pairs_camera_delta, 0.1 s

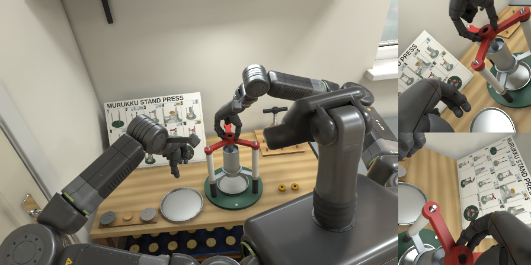R 104 10 912, 21 82 53, -85 -12 52, 29, tips 15 26 124, 24 69 125, 6 70 125, -10 43 56, -22 42 51. L -57 101 803, 11 81 58, -24 58 -78, 44, tips 15 -17 124, 23 -76 125, 6 -76 125, -10 -40 66, -22 -39 59. Base. Camera 794, -11 -81 -58

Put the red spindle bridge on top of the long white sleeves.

R: position x=+1 y=+6 z=+4 grip=-15 thumb thumb_x=+4 thumb_y=+31 thumb_z=-12 index index_x=-2 index_y=-17 index_z=-5 middle middle_x=-1 middle_y=-16 middle_z=-6 ring ring_x=-1 ring_y=+0 ring_z=-1 little little_x=+0 little_y=+0 little_z=+0 | L: position x=+0 y=+0 z=+0 rotation rx=+0.0 ry=+0.0 rz=+0.0 grip=+1 thumb thumb_x=+0 thumb_y=+0 thumb_z=+0 index index_x=+0 index_y=+0 index_z=+0 middle middle_x=+0 middle_y=+0 middle_z=+0 ring ring_x=+0 ring_y=+0 ring_z=+0 little little_x=+0 little_y=+0 little_z=+0 | base forward=+0 left=+0 turn_left=+0.0
